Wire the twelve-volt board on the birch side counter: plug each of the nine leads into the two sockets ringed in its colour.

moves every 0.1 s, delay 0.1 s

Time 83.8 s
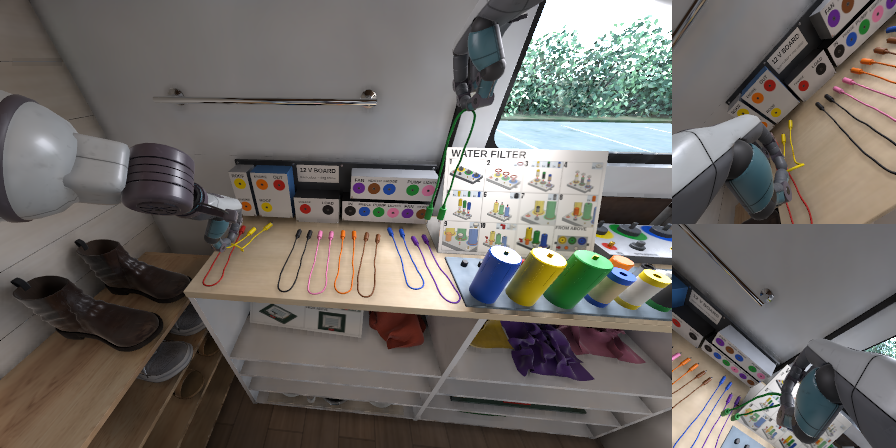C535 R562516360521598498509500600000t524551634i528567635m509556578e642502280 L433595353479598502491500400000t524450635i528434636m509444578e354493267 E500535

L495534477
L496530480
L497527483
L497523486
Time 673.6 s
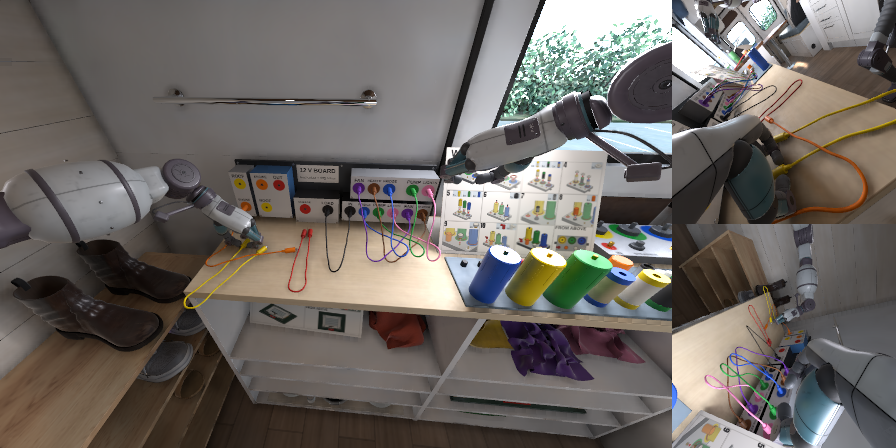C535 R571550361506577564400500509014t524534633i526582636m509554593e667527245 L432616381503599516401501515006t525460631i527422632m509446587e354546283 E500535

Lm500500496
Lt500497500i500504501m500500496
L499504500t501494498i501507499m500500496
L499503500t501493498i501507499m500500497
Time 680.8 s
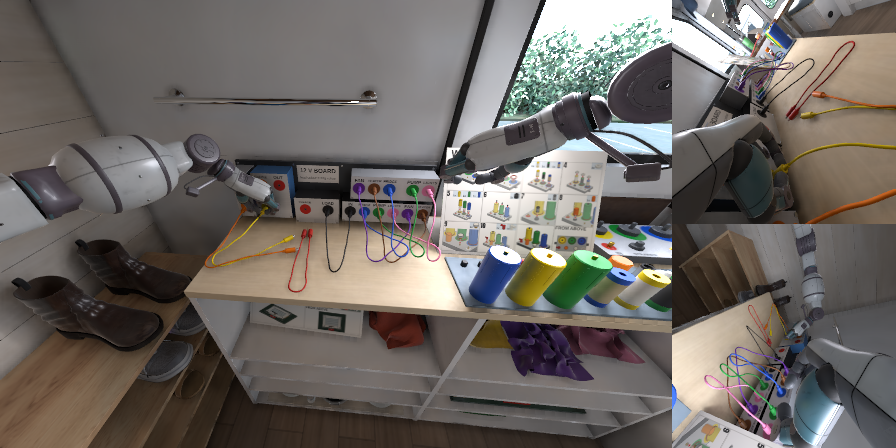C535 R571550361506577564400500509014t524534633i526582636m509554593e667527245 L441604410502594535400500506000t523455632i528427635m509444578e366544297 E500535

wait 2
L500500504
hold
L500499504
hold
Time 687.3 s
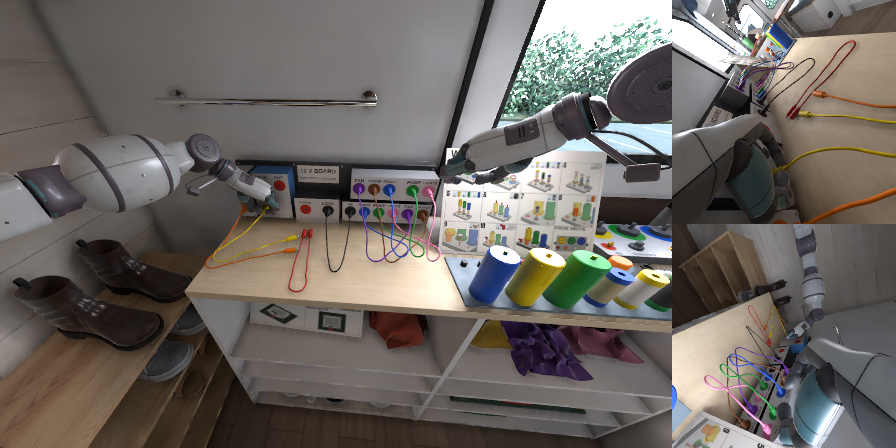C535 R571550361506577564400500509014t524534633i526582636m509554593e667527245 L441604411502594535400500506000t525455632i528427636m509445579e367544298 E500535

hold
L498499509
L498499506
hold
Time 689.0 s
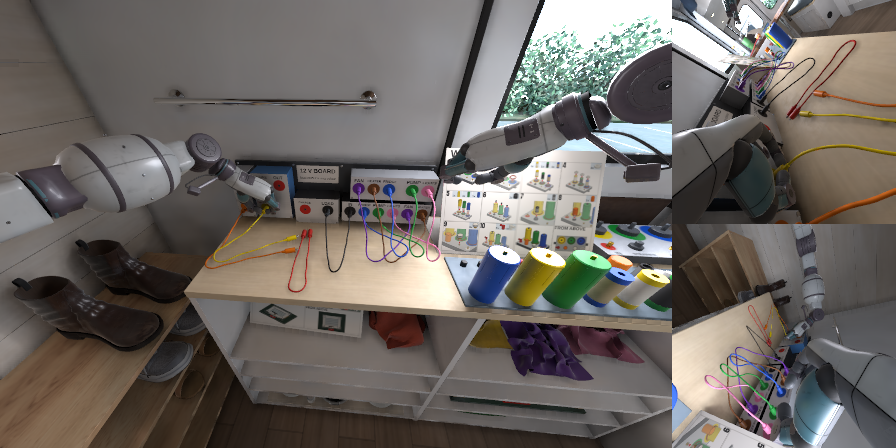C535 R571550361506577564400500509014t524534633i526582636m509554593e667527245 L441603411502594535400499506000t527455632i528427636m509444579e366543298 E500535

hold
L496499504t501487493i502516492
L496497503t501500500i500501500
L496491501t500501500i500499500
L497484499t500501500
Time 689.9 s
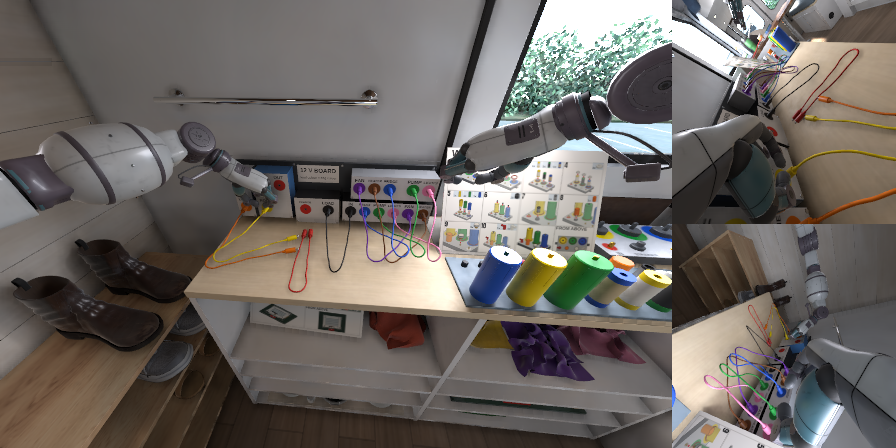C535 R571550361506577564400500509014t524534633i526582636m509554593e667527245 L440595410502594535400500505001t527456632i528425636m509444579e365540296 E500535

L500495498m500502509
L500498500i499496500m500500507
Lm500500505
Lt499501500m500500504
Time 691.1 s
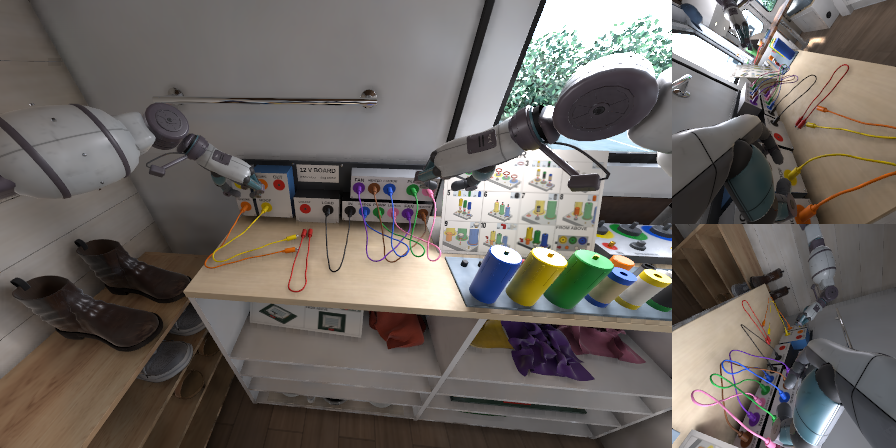C535 R559557364512579561402501519014t524534633i526582636m509554593e663525254 L431583402502591542400500506013t524465633i526418635m509446593e356536287 E500535

R451524514499511501500 L465466472506501499500e473491460
R451526514498511501500 L465468471506501500500
R451526514498511501500 L465467472507500500500
R451526514498512501500 L465467471507501499500
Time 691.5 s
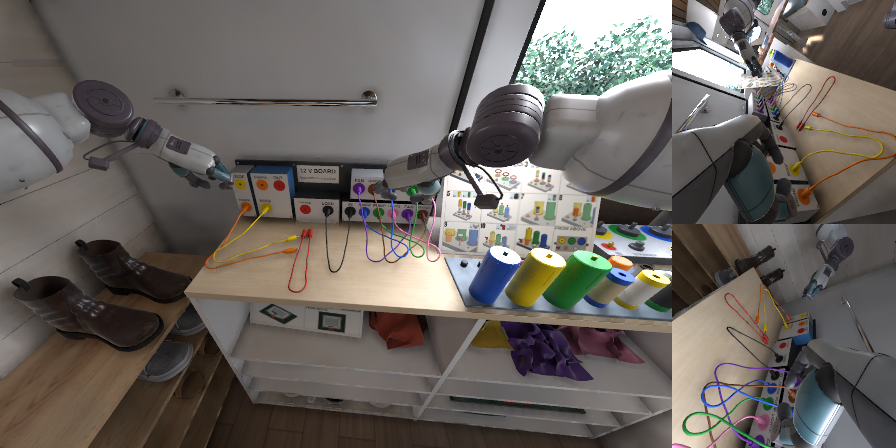C535 R540567370521581555406501534014t524534633i526582636m509554593e653521273 L417569390503586550400499507013t524465633i526418635m509446593e345534271 E500535

R450525514499512501500e458502550 L464467472507501499500
R450525514499511501500e454500548 L464467472506501499500
R451526514498511501500 L467469474506501499500
R452525515498512501500 L471473476505501500500
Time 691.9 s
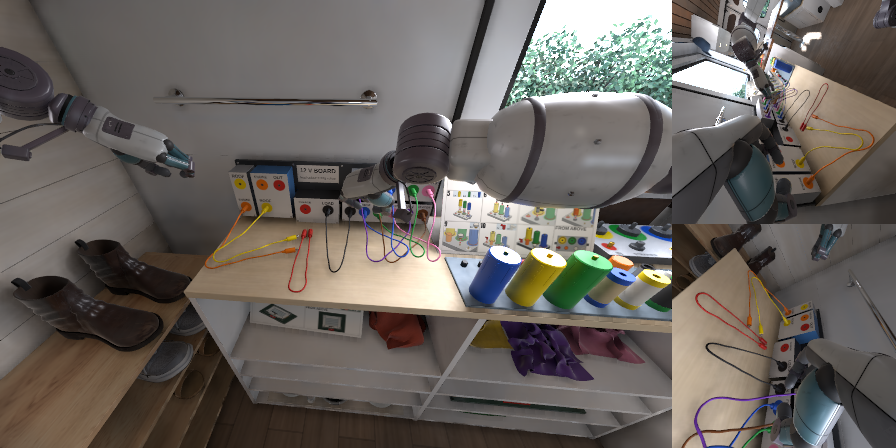C535 R520578376528583549413500549014t524534633i526582636m509554593e636521293 L403556379505581559400500508013t524465633i526418635m509446593e337534254 E500535

R452526514499512501500 L478480482504500500500
R451525515499511501500e447510537 L484485487503500500500
R451526515499511501500e444509534 L488489491
R451526514499511501500e442511531 L490491493501500500500
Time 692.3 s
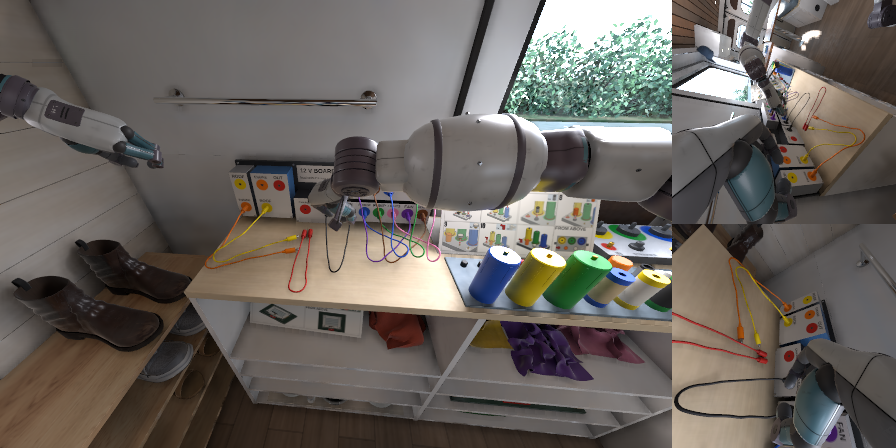C535 R501588381534585541422501563014t524534633i526582636m509554593e615525310 L394547372505577563400500509013t524465633i526418635m509446593e333534243 E500535

R451525514499511502500e443515527 L494495496
R453524514499511502500e444516523
R457522513499510502500e446517519
R463520511499509501500e454515514
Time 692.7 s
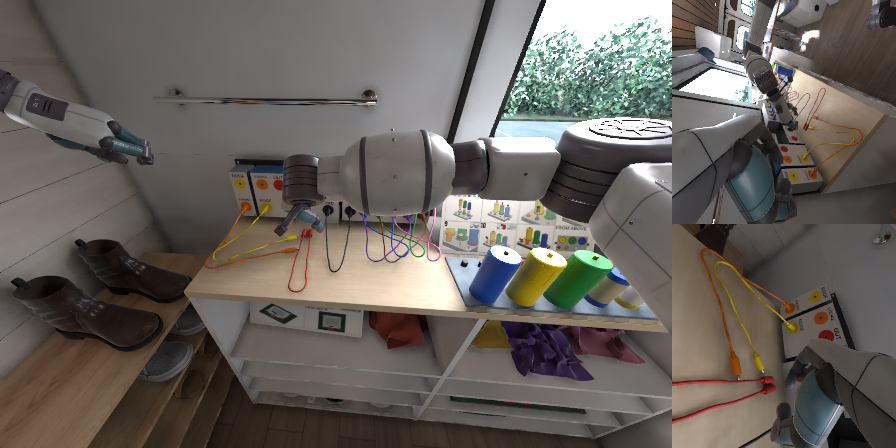C535 R479599387538587532434501575014t524534633i526582636m509554593e587532323 L392545371505577564400500509013t524465633i526418635m509446593e332534241 E500535

R473515509500507501500e466511509
R481509506500504501500
R486507504500503501500
R487507504500503501500
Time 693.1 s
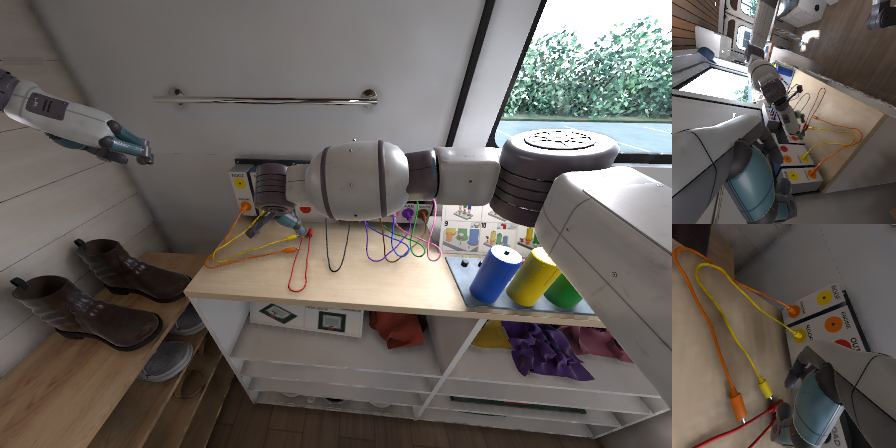C535 R471603390539587528440501580014t524534633i526582636m509554593e577534326 L392545371505577564400500509013t524465633i526418635m509446593e332534241 E500535

R491505503
hold
R500500500
hold
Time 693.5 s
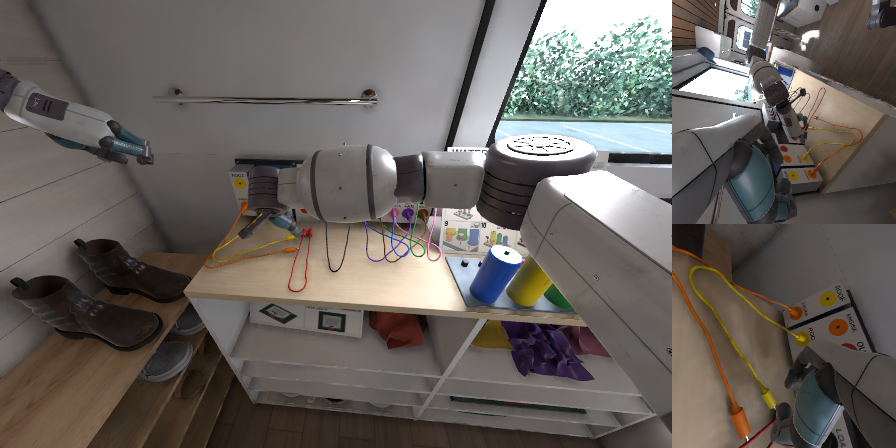C535 R468605391539588527442501581014t524534633i526582636m509554593e572536327 L392545371505577564400500509013t524465633i526418635m509446593e332534241 E500535

hold
L500500500
R500501500
R500508500
R499515500501499500500
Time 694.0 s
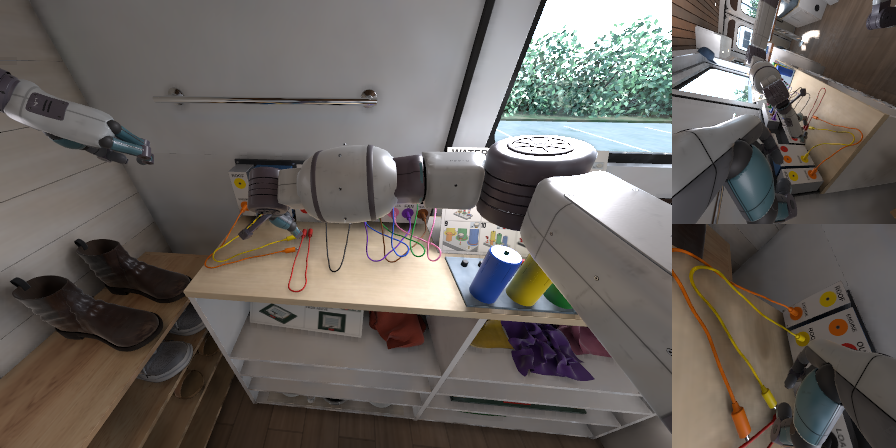C535 R468605391539588528442500581014t524534633i526582636m509554593e572537327 L392545371505577564400500509013t524465633i526418635m509446593e332534241 E500535

R499519499
R498517498e498507500
R493510495e493502501
R489504492
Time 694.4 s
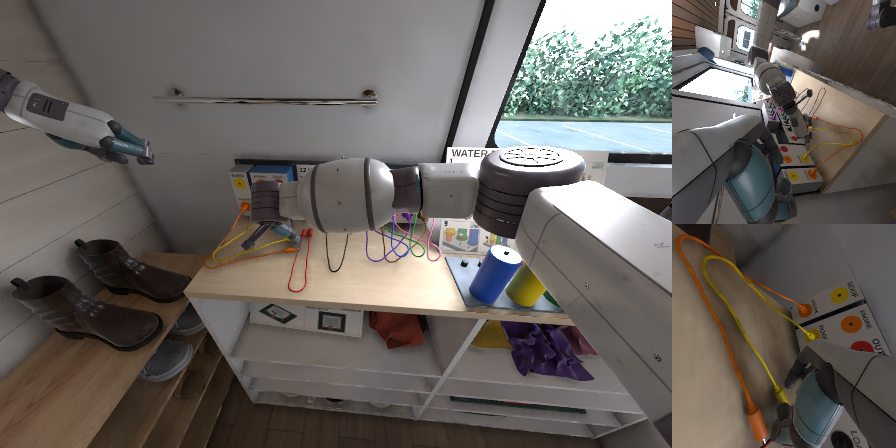C535 R466612390539587529441500581014t524534633i526582635m509554593e571540327 L392545371505577564400500509013t524465633i526418635m509446593e332534241 E500535

R490502493
hold
R503501502
R507501504i500501500
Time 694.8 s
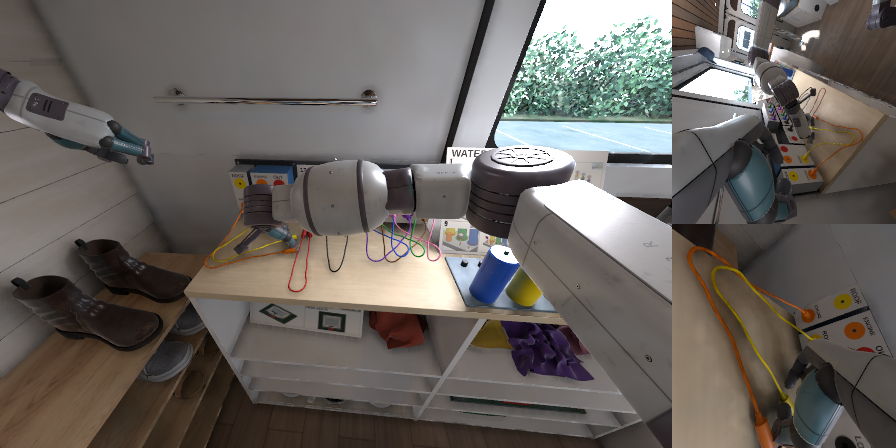C535 R464612388539587529441499581014t524534633i526582635m509554593e569541327 L392545371505577564400500509013t524465633i526418635m509446593e332534241 E500535

R506501504
R503501502
hold
hold
Ri500501501
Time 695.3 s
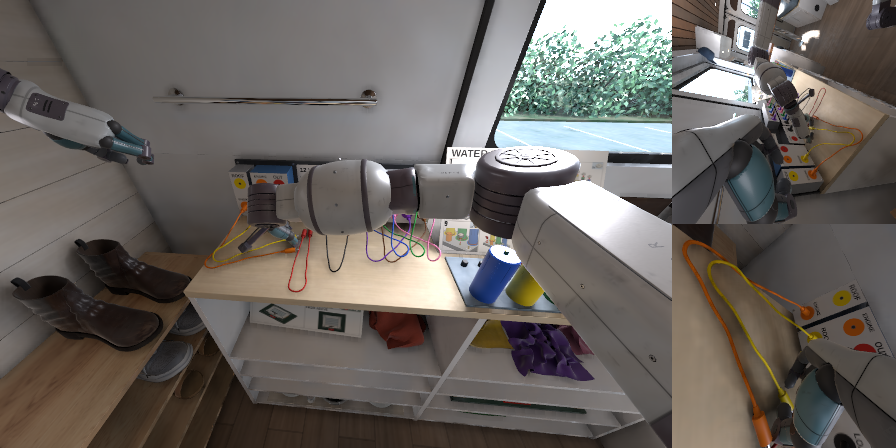C535 R466612389539587529441500581014t524534633i526582635m509554593e570541327 L392545371505577564400500509013t524465633i526418635m509446593e332534241 E500535

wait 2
R500501501498500502500
R501502501496501504500i499501501
R501503501494502508500
R502505501493503511500
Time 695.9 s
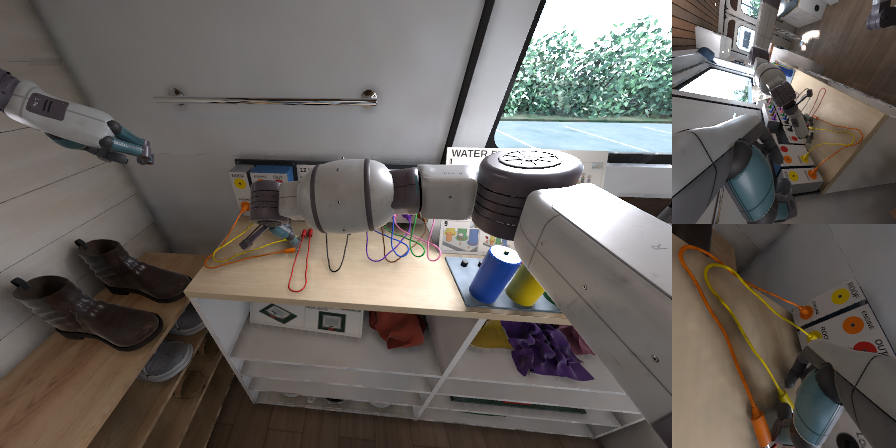C535 R466612390534591525442500581014t524534633i526582635m509554593e573542327 L392545371505577564400500509013t524465633i526418635m509446593e332534241 E500535

R502506501491503512500
R502507501491503512500e517511496
R501508500492502510500
R501508499494501508500i499502502
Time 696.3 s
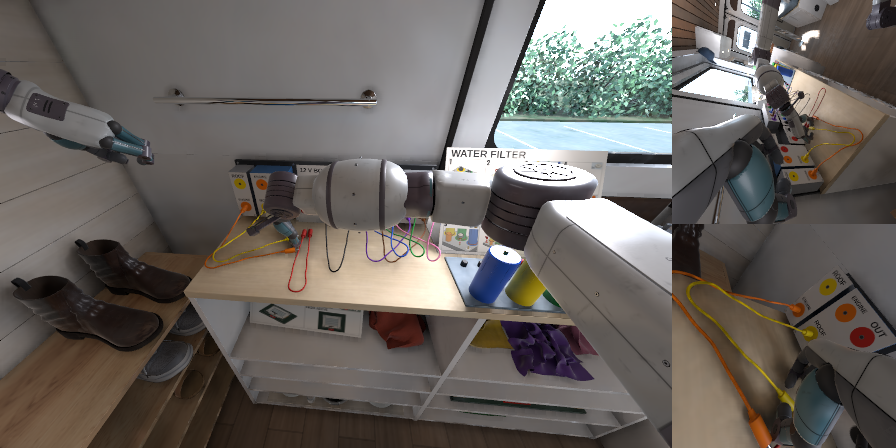C535 R466613390519597513445499584014t524534633i526582634m509554593e579547326 L392545371505577564400500509013t524465633i526418635m509446593e332534241 E500535

R501508499496501505500i499502503
R500508499497501503500
hold
Rt500501500i500500502
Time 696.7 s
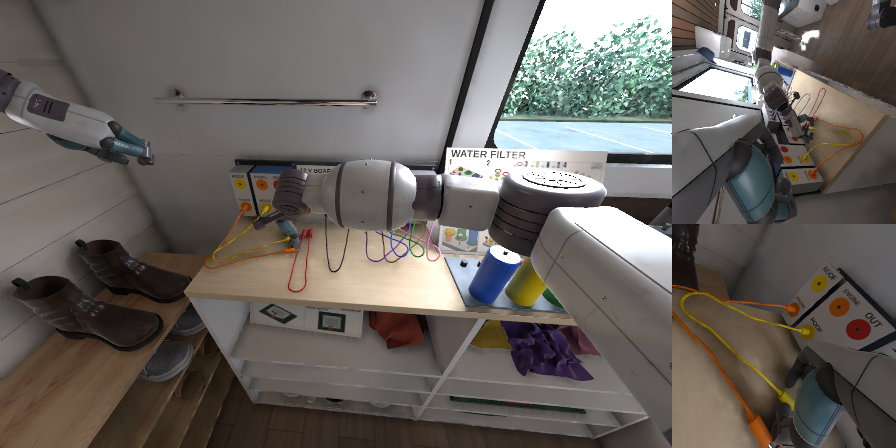C535 R465613390513599510447499585014t524534633i526582634m509554593e581549325 L392545371505577564400500509013t524465633i526418635m509446593e332534241 E500535

Rt500504500i500497501
Ri500496501
Rt500504500
R500508498i500497501
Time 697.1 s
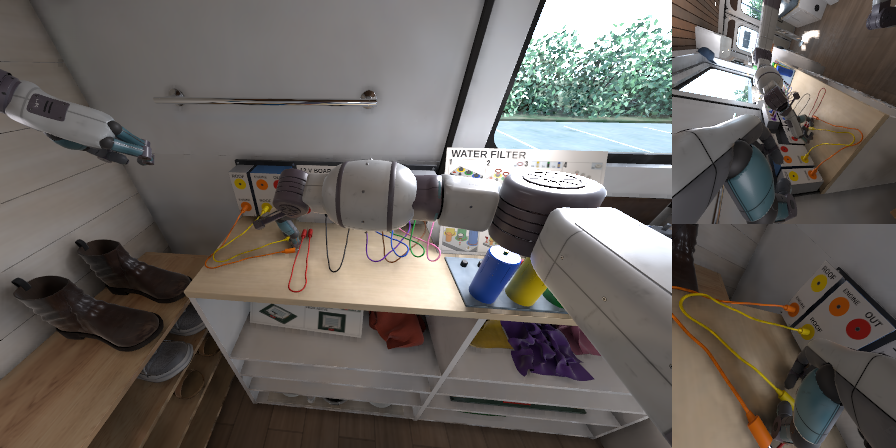C535 R465614390513599510447499585010t524537633i526580634m509554593e582549325 L392545371505577564400500509013t524465633i526418635m509446593e332534241 E500535

Ri500497501
Rt500502501
Ri500497502
Rt500503501i500497502
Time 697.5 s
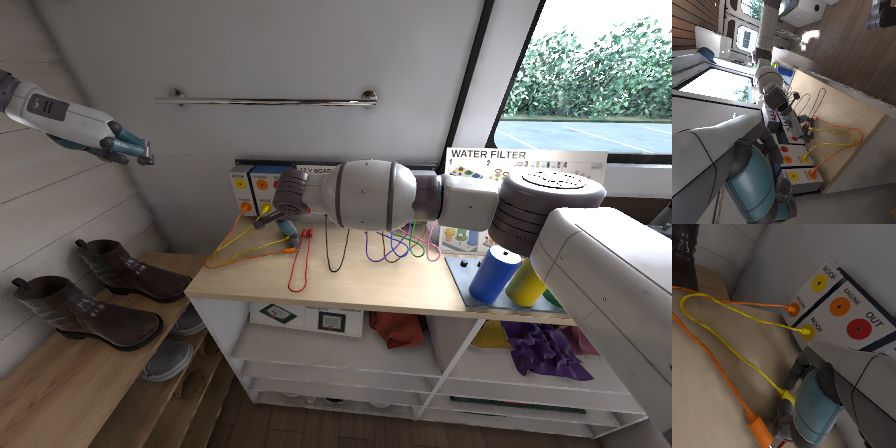C535 R465614390513599509447499585006t524540633i527577633m509554593e581549325 L392545371505577564400500509013t524465633i526418635m509446593e332534241 E500535

Ri500497502
Rt500503500i500497501
Rt500503500i500497501
Rt501499500i500501501
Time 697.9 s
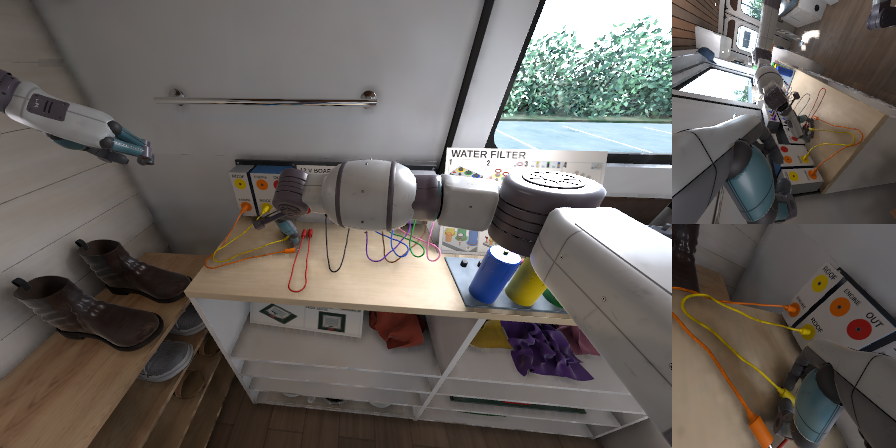C535 R465614390513599509446499584002t524542633i527574634m509554593e581549325 L392545371505577564400500509013t524465633i526418635m509446593e332534241 E500535

Rt501501499i500499500m500500498
Rt501503498i500497499m500499496
hold
Rm500500496
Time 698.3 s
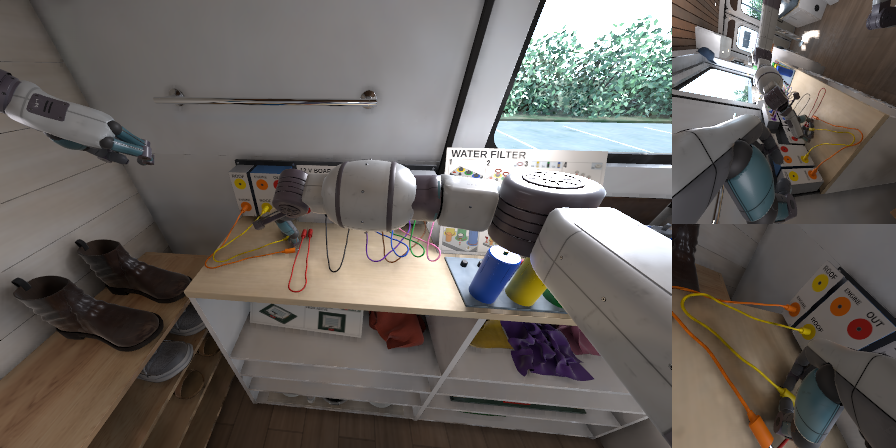C535 R465614390513599509446499584001t524543632i527574633m509553589e581549325 L392545371505577564400500509013t524465633i526418635m509446593e332534241 E500535

Rm500500496
Rm500500496
Rm500500496
Rm500500496
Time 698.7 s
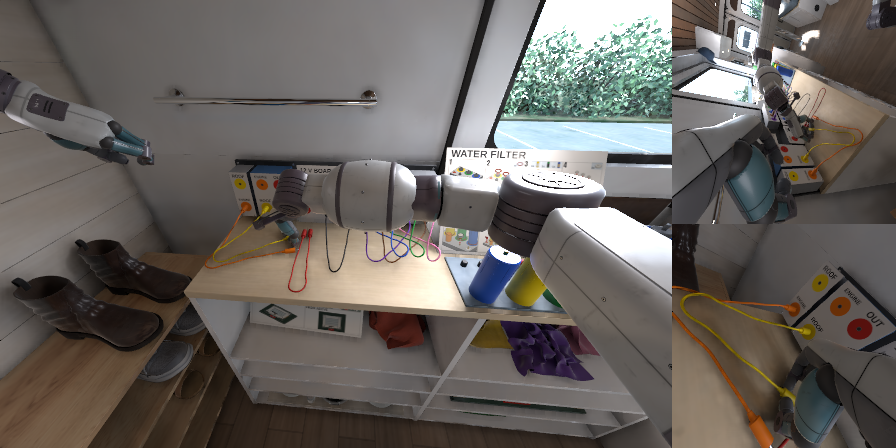C535 R465614390513599510446499584001t524543632i527574633m509553585e581549325 L392545371505577564400500509013t524465633i526418635m509446593e332534241 E500535

R501507499500500498500m500500496
R500506499503500493500
R500506499506500487500i500497501m500501498
R500506499509499484500m500502498
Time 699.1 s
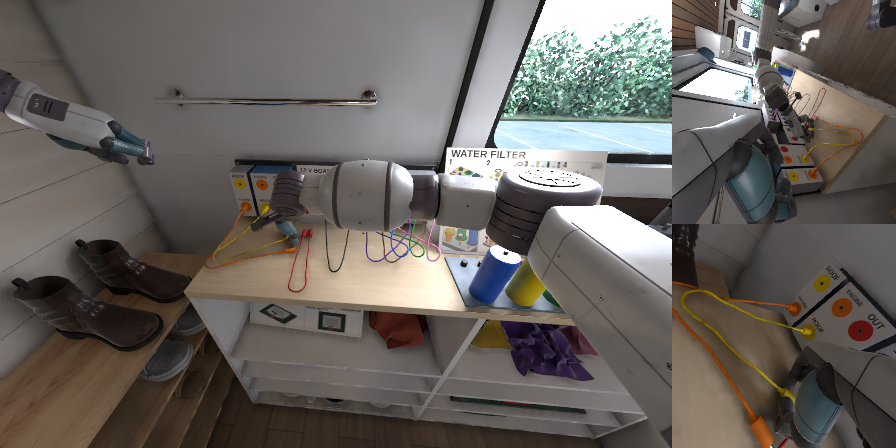C535 R465614390518598512447499585000t524543632i527574632m509553581e580548325 L392545371505577564400500509013t524465633i526418635m509446593e332534241 E500535

R500506499510499483500e475485505
R501506499510500483500t501503500
R501506499509500483500
R501505500509500483500
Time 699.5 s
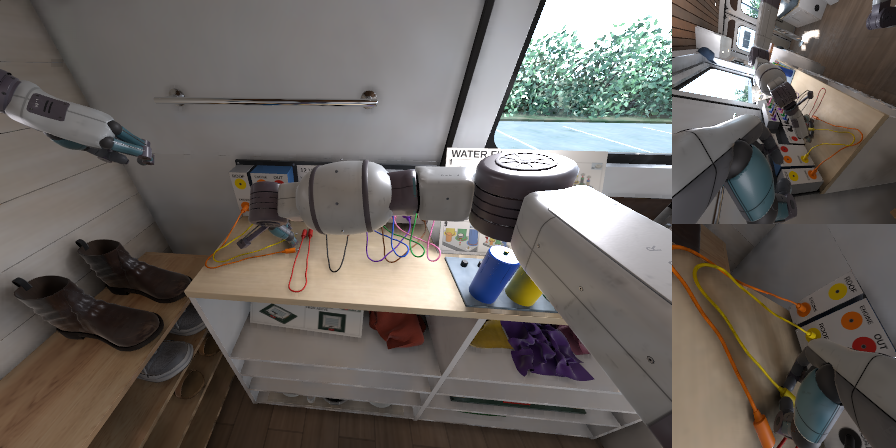C535 R466613390541587527446499584001t524543632i527573633m509555579e568541328 L392545371505577564400500509013t524465633i526418635m509446593e332534241 E500535

R501506500510500483500
R501505500510500483500
R501505500509500484500e471491501
R502505501506500489500
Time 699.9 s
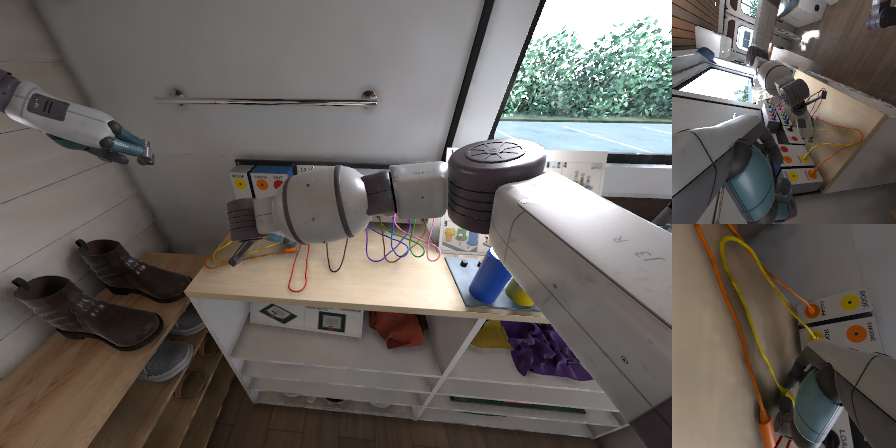C535 R466613390556574536446500584001t524543632i527573633m509555579e560539329 L392545371505577564400500509013t524465633i526418635m509446593e332534241 E500535

hold
Rt500504498i500497500
hold
hold
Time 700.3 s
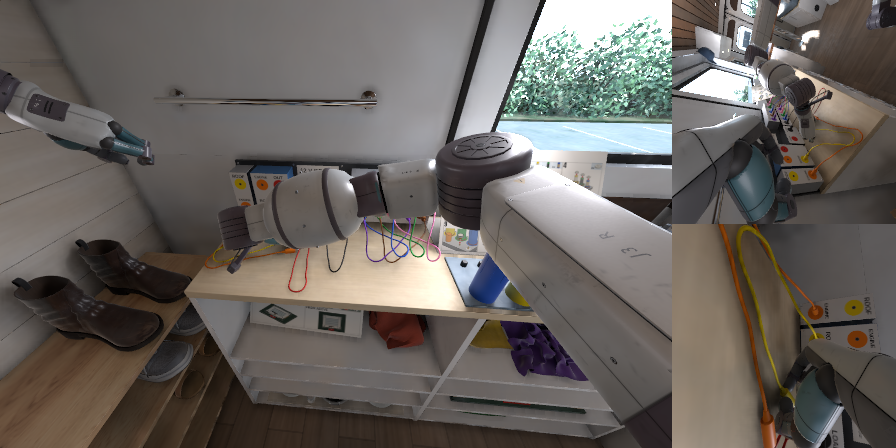C535 R466612390560569539446500584001t524543632i527573633m509555579e555537329 L392545371505577564400500509013t524465633i526418635m509446593e332534241 E500535

hold
R502499501t501509497i501493499m500500501
R502491501t502515493i502488495
R502480502500497500500t503517492i503485493
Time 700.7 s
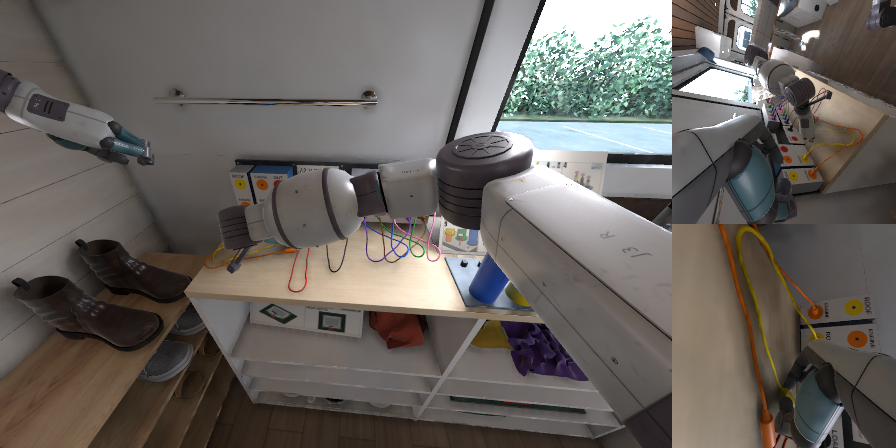C535 R466612389561569539446500584001t524543632i527573634m509555580e555537328 L392545371505577564400500509013t524465633i526418635m509446593e332534241 E500535

R501469501499493502500t502514494i502487494m500501499e518479498
R501460499497489504500t502510496i502491496m500501498e527475497
R500454499496485505500t502508497i501492497e534474495 Le501498498
R494459502495483505500t502510495i502490495e530481495
